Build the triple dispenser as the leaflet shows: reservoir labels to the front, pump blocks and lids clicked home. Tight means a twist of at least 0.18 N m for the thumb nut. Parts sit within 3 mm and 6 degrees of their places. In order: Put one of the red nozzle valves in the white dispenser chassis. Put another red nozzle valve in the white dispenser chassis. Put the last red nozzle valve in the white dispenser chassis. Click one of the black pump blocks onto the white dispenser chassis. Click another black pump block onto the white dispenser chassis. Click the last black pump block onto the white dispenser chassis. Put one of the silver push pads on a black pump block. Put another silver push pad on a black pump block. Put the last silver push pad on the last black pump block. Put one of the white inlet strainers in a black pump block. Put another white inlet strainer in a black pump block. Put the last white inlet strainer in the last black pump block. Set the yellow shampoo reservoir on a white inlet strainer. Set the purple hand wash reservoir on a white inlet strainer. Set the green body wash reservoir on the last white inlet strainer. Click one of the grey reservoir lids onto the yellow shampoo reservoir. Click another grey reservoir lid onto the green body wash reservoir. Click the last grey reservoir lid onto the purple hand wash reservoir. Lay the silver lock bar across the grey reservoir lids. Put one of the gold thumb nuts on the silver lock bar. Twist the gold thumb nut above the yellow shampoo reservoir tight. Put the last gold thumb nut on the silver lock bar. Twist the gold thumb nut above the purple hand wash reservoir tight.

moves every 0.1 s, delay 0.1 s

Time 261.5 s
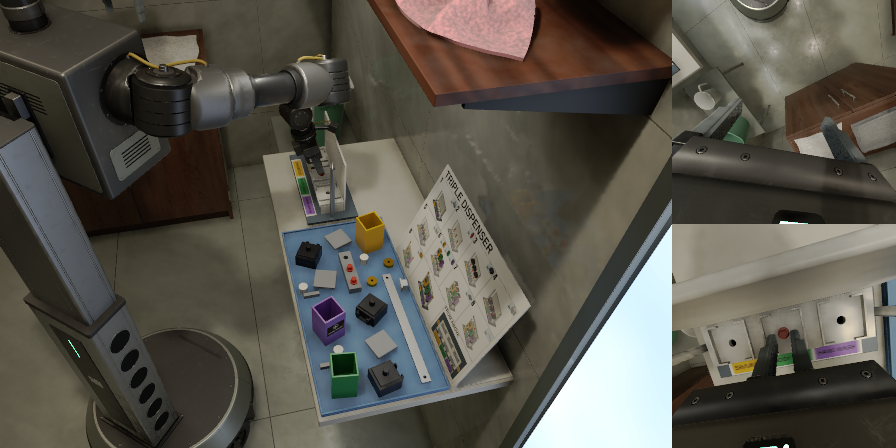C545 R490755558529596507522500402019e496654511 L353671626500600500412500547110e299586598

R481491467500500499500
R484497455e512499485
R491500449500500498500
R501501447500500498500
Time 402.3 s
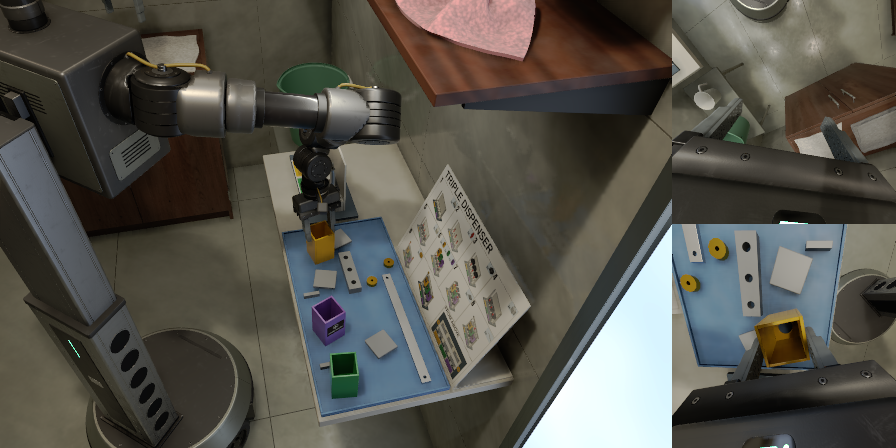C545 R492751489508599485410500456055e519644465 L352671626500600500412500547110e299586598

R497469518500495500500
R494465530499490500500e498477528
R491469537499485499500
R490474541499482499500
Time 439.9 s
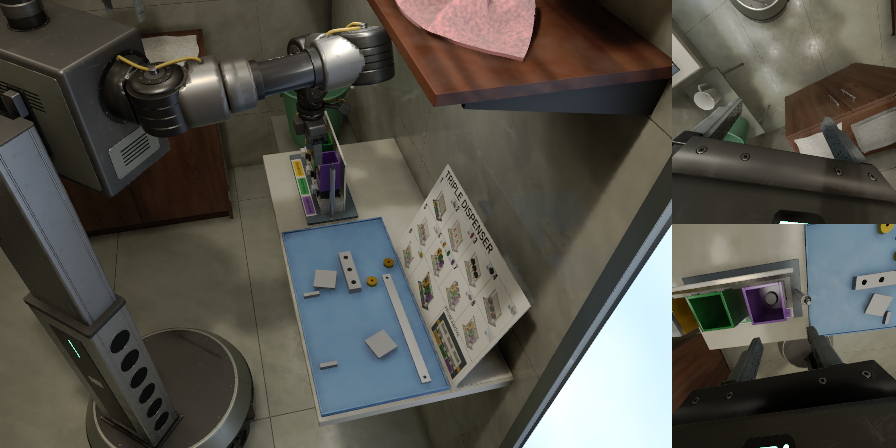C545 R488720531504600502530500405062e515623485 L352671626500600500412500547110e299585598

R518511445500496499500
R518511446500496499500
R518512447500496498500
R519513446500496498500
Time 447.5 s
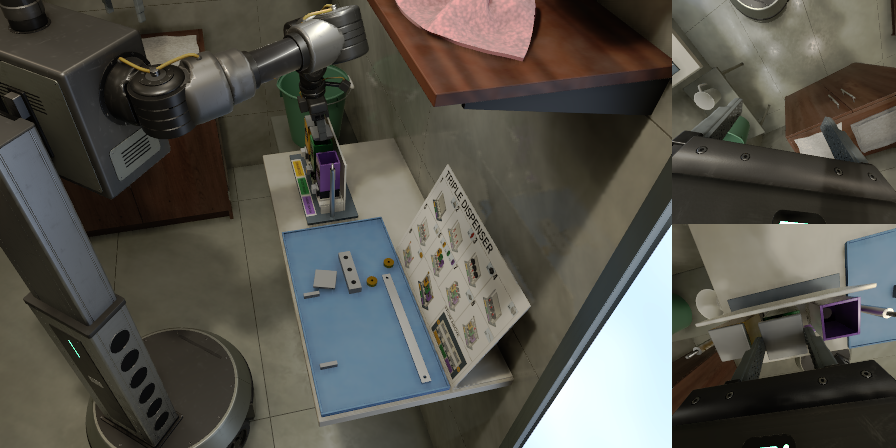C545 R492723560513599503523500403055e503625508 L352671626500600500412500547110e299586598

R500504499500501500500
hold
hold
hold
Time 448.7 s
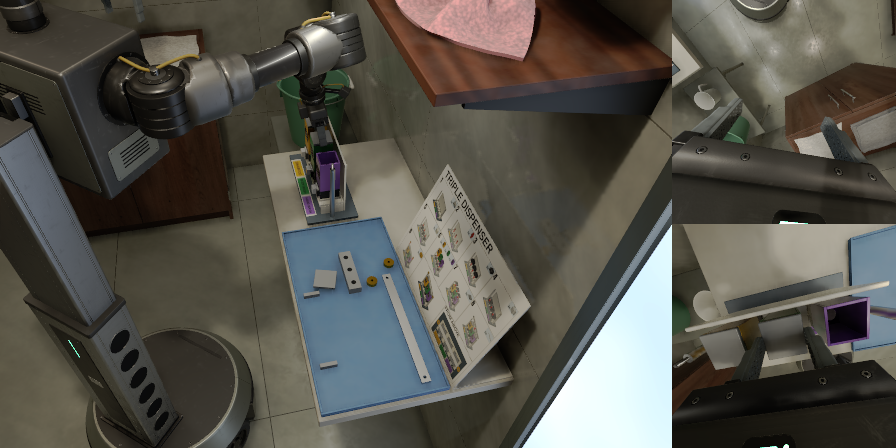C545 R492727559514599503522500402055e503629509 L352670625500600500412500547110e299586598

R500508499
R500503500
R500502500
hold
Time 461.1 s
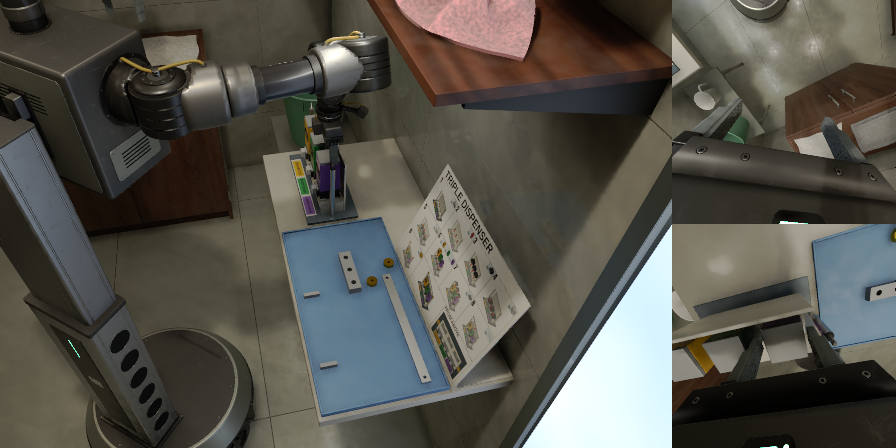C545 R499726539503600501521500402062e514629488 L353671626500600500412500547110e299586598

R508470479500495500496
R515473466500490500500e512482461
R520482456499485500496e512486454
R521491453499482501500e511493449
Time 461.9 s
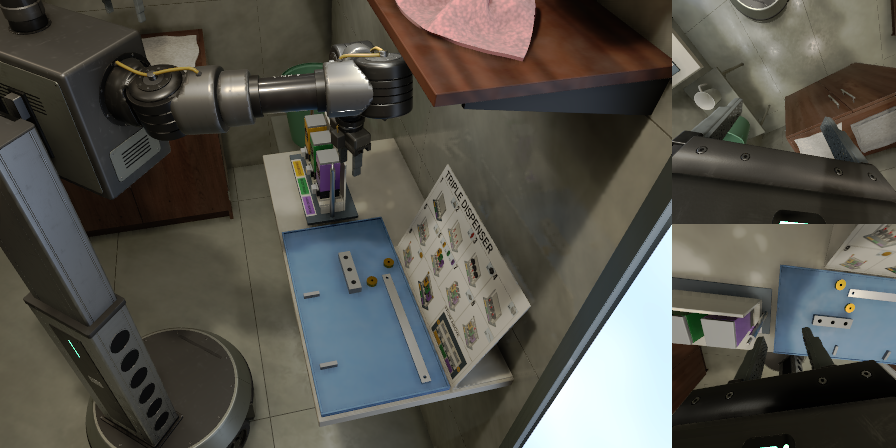C545 R511715512502600502553500415050e521621457 L353670625500600500412500547110e299586598

R519512457499480500496
R519513458500480500500
R519515458500480501496
R519517459499480500500
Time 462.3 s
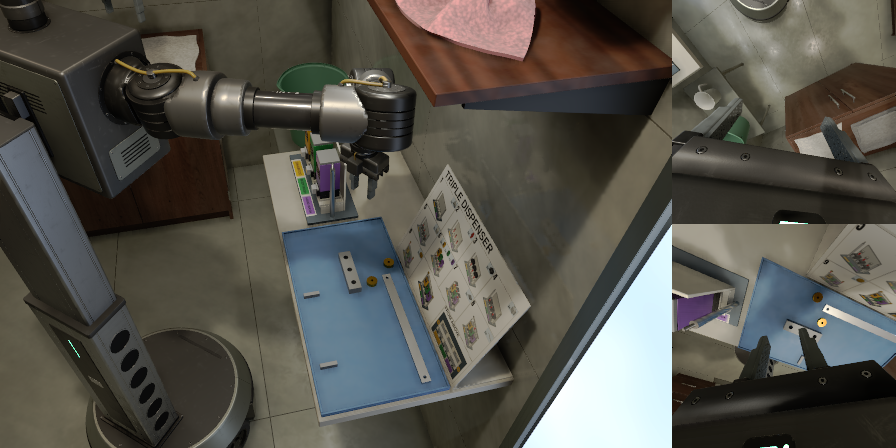C545 R519720493501600502577500436037e520625438 L352671626500600500412500547110e299586598

R519518459499480500500
R518519461500480500500
R517520461500480500494
R517522461500480500500
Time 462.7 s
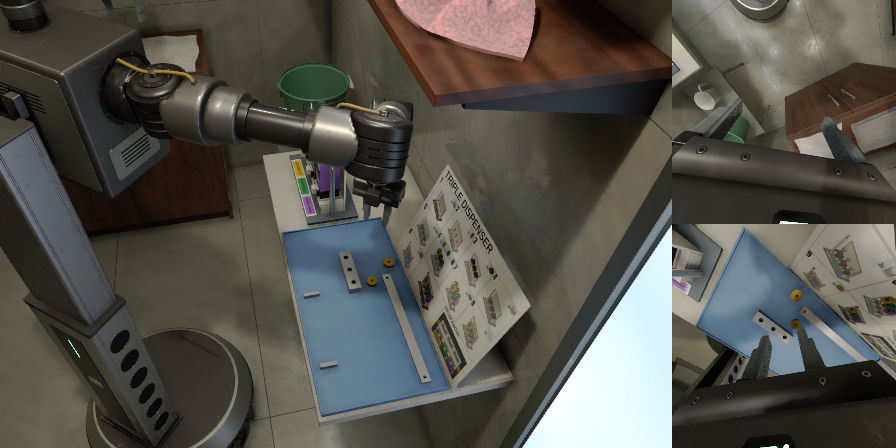C545 R527728476500600502592501461031e517629424 L352671626500600500412500547110e299586598

R517524462499480500500
R517526463499480500500
R517527465500480499500
R515530466500480499500
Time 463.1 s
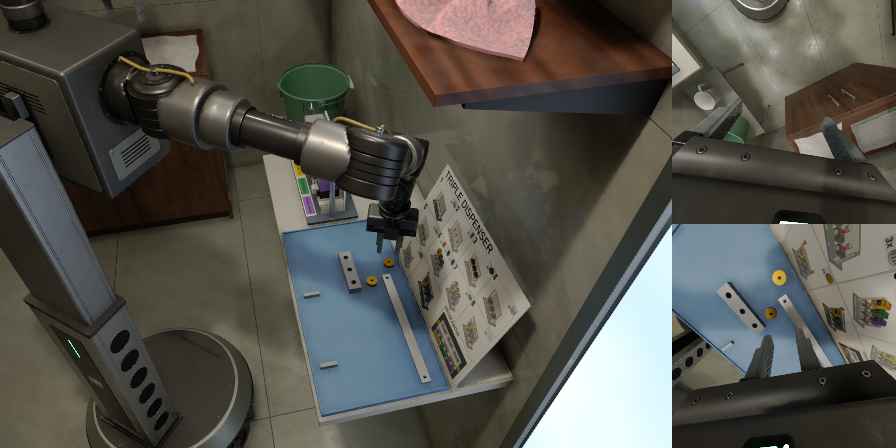C545 R533737462499600501599501485031e514631416 L352671625500600500412500547110e299586598

R514532468500480499500
R514537470500482500500e502509508
R513540473500485500500e504515513
R509539479499490500500e503517516
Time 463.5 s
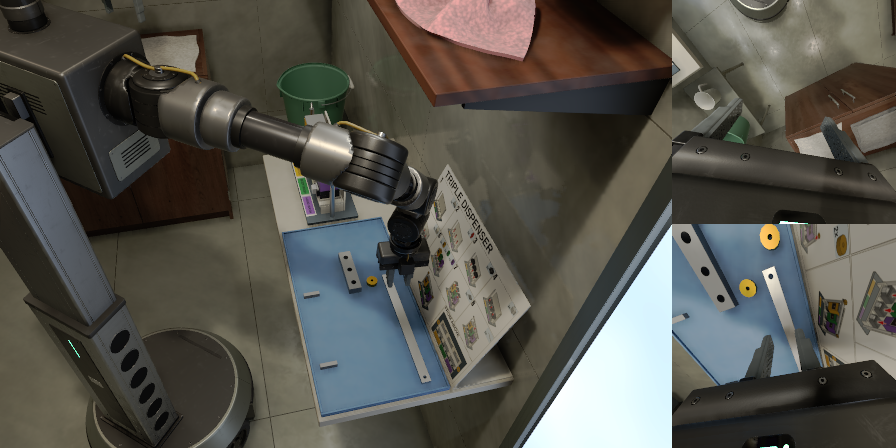C545 R539750448499600500599501513031e514634416 L352671625500600500412500547110e299586598

R506532488500495499500e503517515
R502523494500498499500e502513512
R500514498e501510507
R499506500
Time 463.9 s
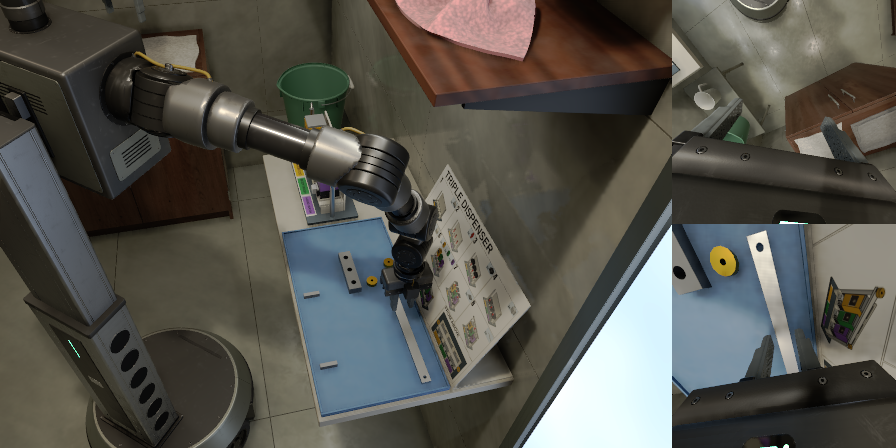C545 R542765442499600500597501523031e516641423 L353671626500600500412500547110e299586598

hold
R500500500
hold
hold
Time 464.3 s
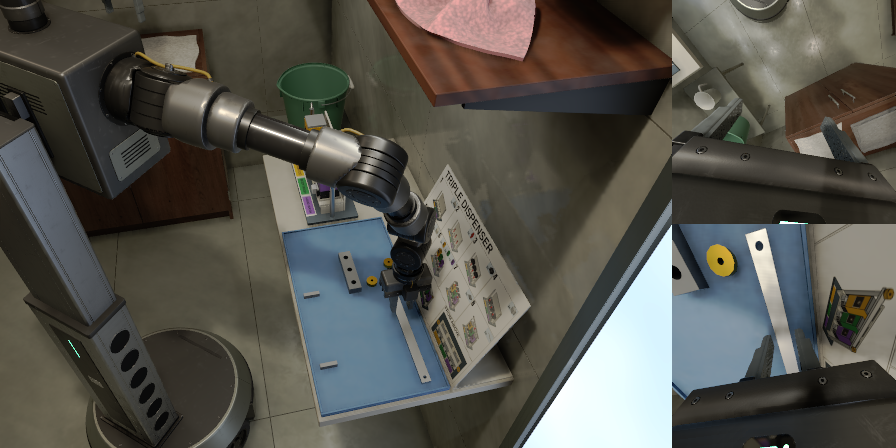C545 R542766442500600500597500523031e516642423 L352671626500600500412500547110e299586598

hold
R499505500
R498509500
R499510500
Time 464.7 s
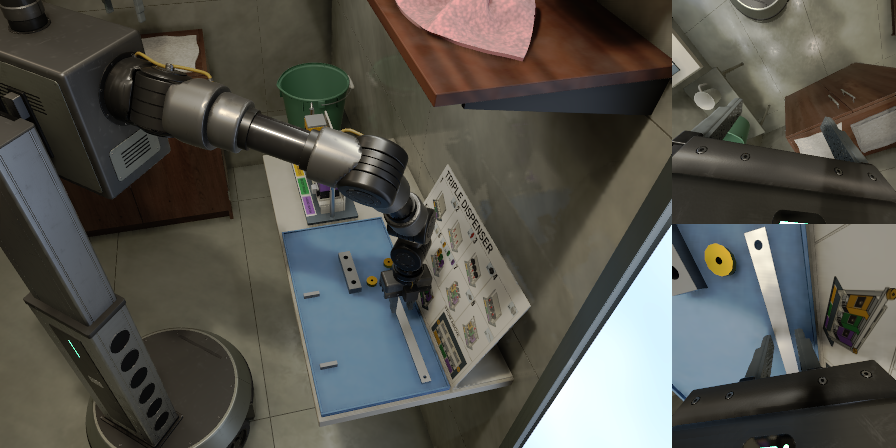C545 R542767442500600500597500522031e516643424 L352671626500600500412500547110e299586598

R500506500
R500505500
R500504500
hold
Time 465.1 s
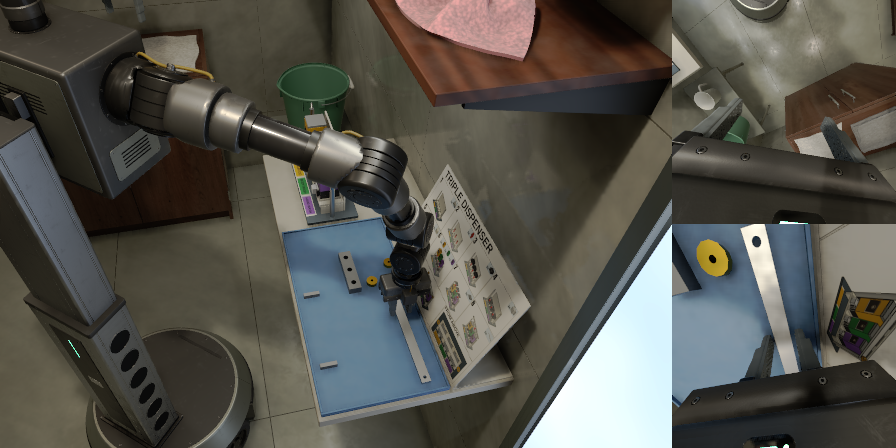C545 R541770442500600500597500522031e516645426 L353671626500600500412500547110e299586598

hold
hold
R500500500500500500479
hold
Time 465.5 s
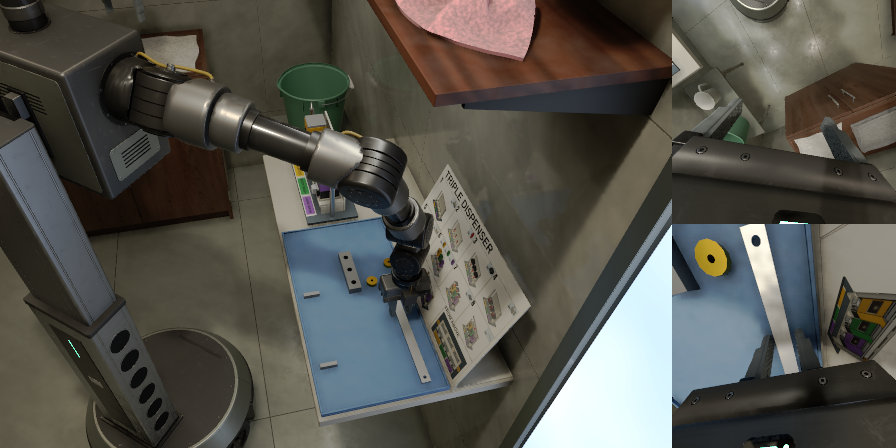C545 R541771442500600500597500522031e516645426 L352671626500600500412500547110e299586598

hold
hold
R500496500
R500489500
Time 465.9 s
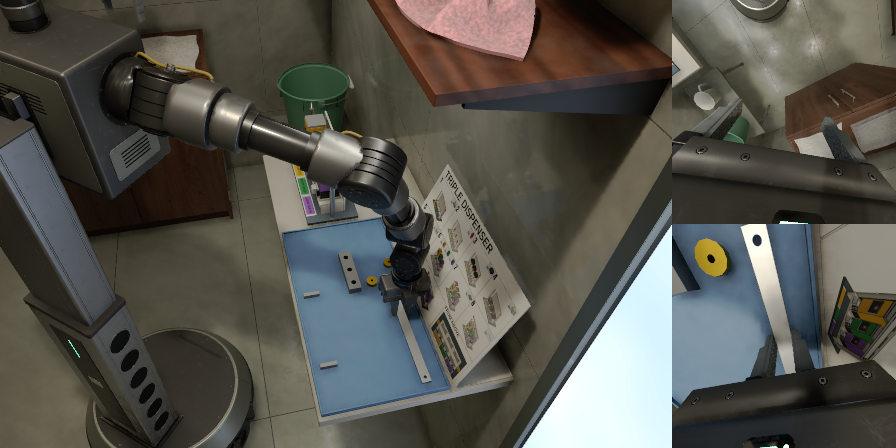C545 R541771442500600500597500522021e516645426 L352671626500600500412500547110e299586598

R498478505
R494465512
R491457521
R487456529
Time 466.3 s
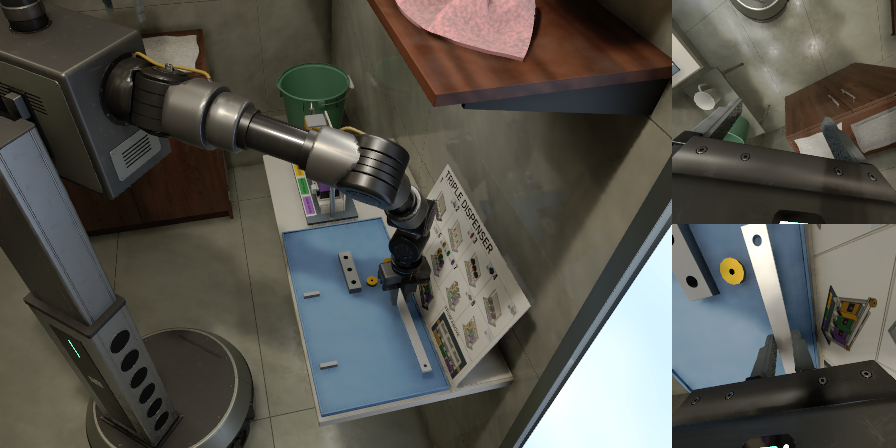C545 R540760445500600500597500522021e515640421 L353671625500600500412500547110e299586598

R485458537
R484462540
R482465544
R481469544
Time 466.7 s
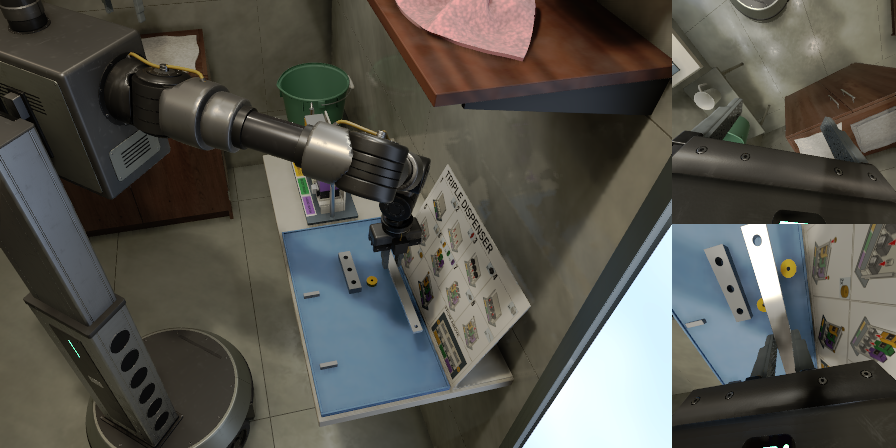C545 R534743460500600500597500522021e514634417 L352671626500600500412500547110e299586598

R481471546
R481472547
R480474548
R479475548e509497536
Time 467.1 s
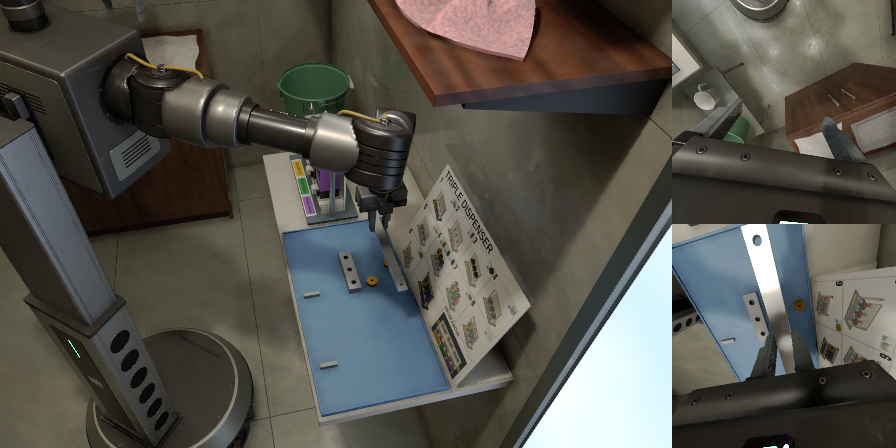C545 R526731479500600500597500522021e517634425 L352671625500600500412500547110e299586598

R479477549e508495540
R480478549e507494545
R479479549e505490547
R479480550e502483550
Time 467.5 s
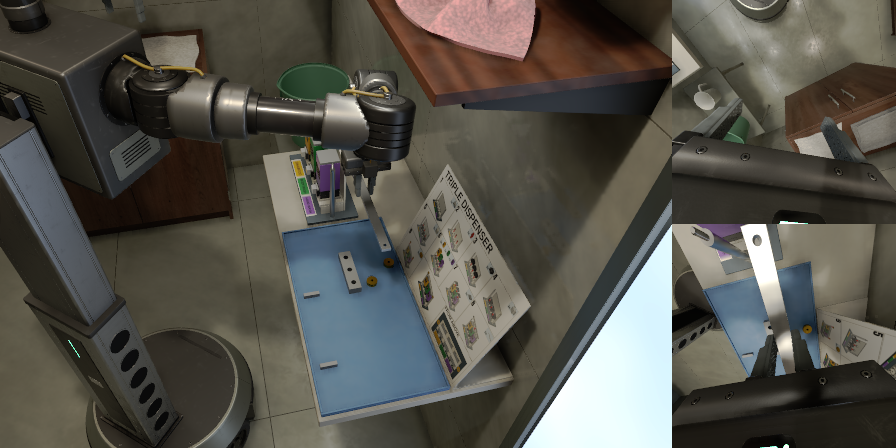C545 R519723497500600500597500522021e521632441 L353671626500600500412500547110e299586598

R478480551e499476554
R479481550e496475553
R479483550e492478553
R478485551e488479553
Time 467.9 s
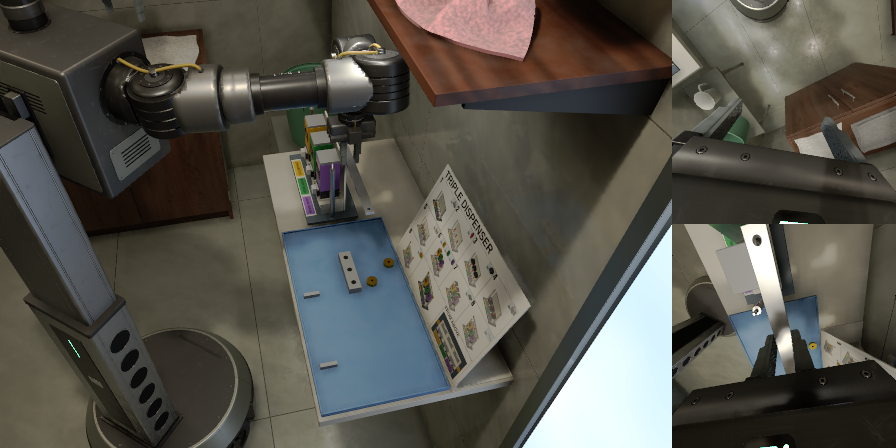C545 R511715518500600500597500522021e521624463 L353671626500600500412500547110e299586598

R478486552
R479487552
R478491553
R478496552
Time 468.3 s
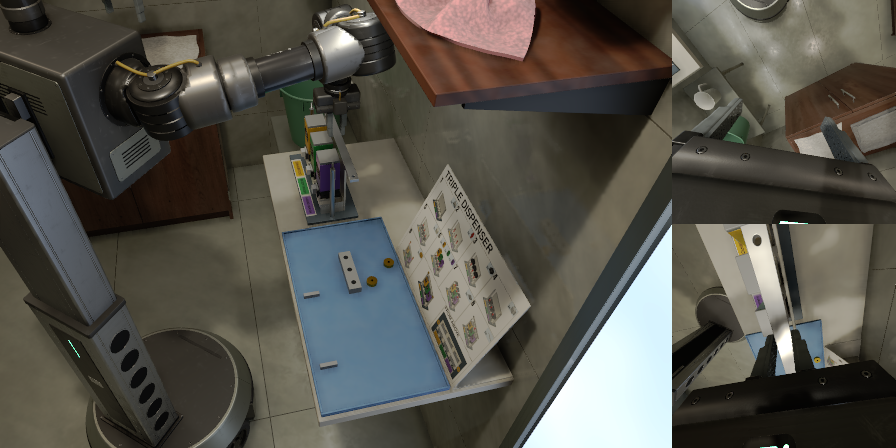C545 R501708542500600499597500522021e515617485 L352671626500600500412500547110e299586598

R478503551
R479510549501500500500
R483517540
R488522528
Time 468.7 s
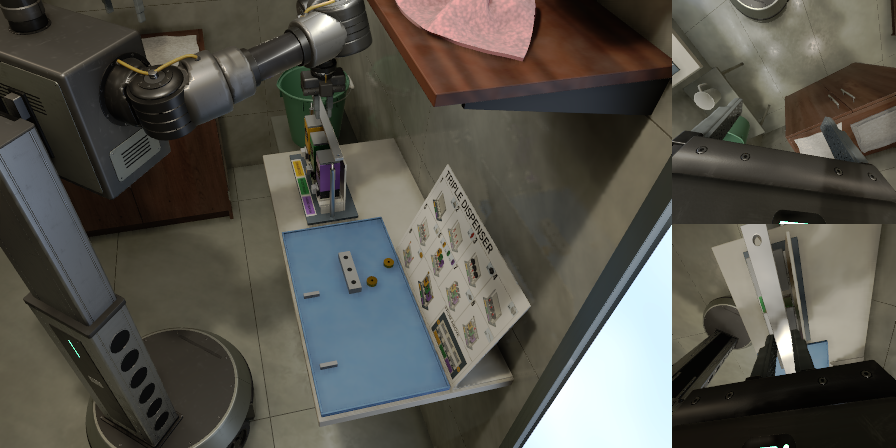C545 R492711563499600500597501522021e504619506 L352671626500600500412500547110e299586598

R494522514
R499517505
R501510500
hold
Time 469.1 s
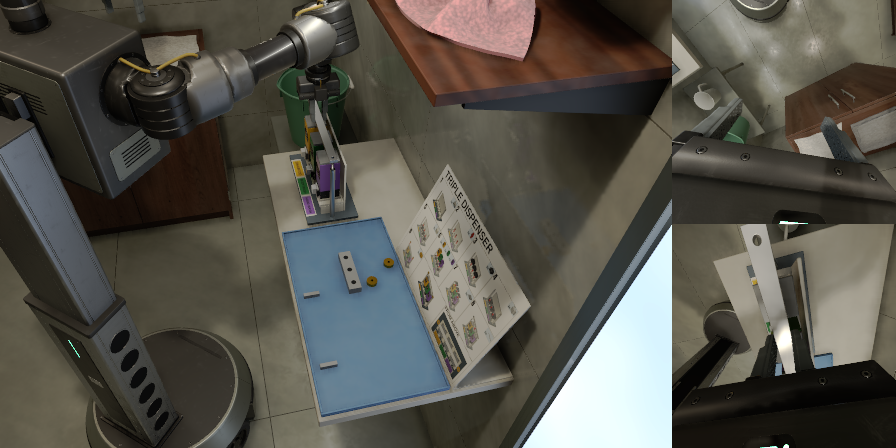C545 R490719569500600500597500522021e499625514 L352671626500600500412500547110e299586598

hold
hold
hold
hold
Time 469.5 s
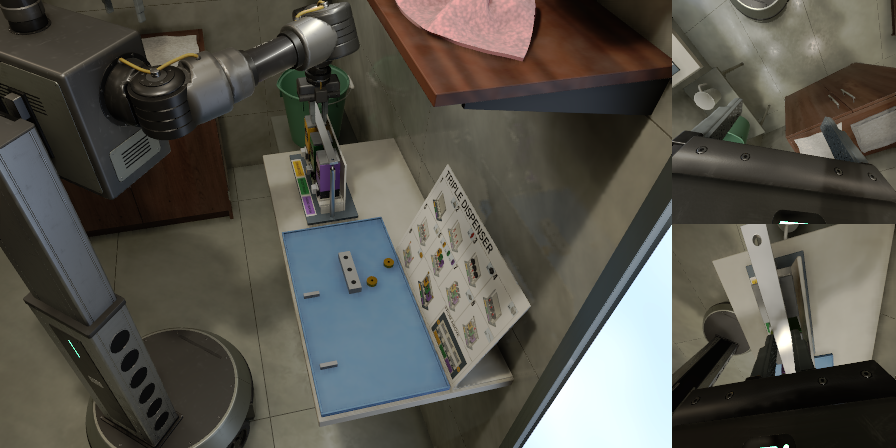C545 R490719569500600500597500522021e499626514 L352671626500600500412500547110e299586598

hold
R501500497
R501501497499500500500
R500502498
